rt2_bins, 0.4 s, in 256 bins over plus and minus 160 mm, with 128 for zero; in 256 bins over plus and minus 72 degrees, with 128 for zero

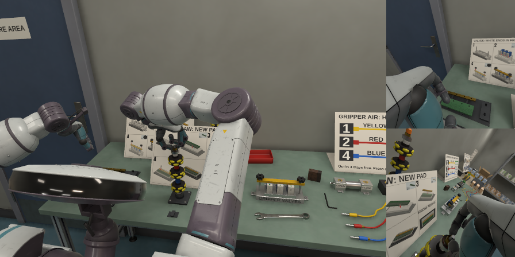R 727 9 261, 3 -8 -100, 25 -96 9, 2, tips 20 42 134, 27 73 137, 9 55 79. L 671 372 279, 24 -27 -93, -75 -66 0, 15, tips 24 -33 133, 26 -83 136, 9 -54 93. Base. Camera -213 -333 798, 88 24 -41, 23 -97 -6

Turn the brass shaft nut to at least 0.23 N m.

0 128 128 128 128 128 128 252 121 106 141 123 151 144 128 128 128 128 128 128 128 128 128 222 128 128 128 128 128 128 128 128 128 128 128 128
